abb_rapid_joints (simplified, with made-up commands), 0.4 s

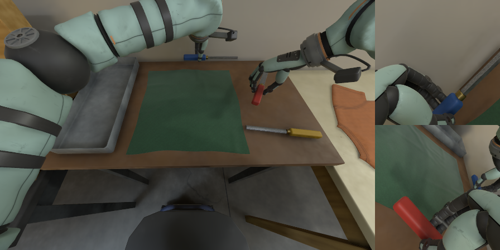R joints 80 84 -40 112 131 -79 8, 532 -215 58, -1 0 -100, 46 89 0, 15, tips 13 25 104, 17 52 106, 4 52 105. L joints 117 27 -74 66 84 -91 95, 706 -47 59, 12 0 -99, -99 0 -12, 15, tips 13 -25 104, 18 -53 105, 3 -53 105. Torso joints 96. Base. Head 0 39. Camera 255 -3 320, 51 0 -86, 0 -100 0
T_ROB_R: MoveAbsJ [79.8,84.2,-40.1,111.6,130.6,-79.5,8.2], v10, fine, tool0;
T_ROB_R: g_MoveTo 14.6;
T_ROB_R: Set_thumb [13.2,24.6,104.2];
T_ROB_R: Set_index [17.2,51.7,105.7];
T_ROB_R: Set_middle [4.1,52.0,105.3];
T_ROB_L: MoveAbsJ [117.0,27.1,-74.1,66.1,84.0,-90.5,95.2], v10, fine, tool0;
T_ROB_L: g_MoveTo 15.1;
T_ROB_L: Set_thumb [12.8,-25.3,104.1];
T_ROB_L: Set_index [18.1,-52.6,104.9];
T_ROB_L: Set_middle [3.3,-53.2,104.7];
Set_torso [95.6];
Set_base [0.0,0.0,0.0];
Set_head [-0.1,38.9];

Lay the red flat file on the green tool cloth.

T_ROB_R: MoveAbsJ [92.1,78.0,-48.3,121.8,112.7,-80.2,45.9], v200, fine, tool0;
T_ROB_R: g_MoveTo 0.0;
T_ROB_R: Set_thumb [15.4,44.8,96.9];
T_ROB_R: Set_index [16.7,38.7,101.2];
T_ROB_R: Set_middle [3.5,45.4,102.5];
T_ROB_L: MoveAbsJ [114.7,44.2,-72.2,88.0,91.4,-97.1,100.7], v300, fine, tool0;
T_ROB_L: g_MoveTo 0.5;
T_ROB_L: Set_thumb [14.6,-41.4,99.0];
T_ROB_L: Set_index [16.9,-42.2,100.7];
T_ROB_L: Set_middle [3.6,-48.3,103.0];
Set_base [0.1,-0.1,0.0];
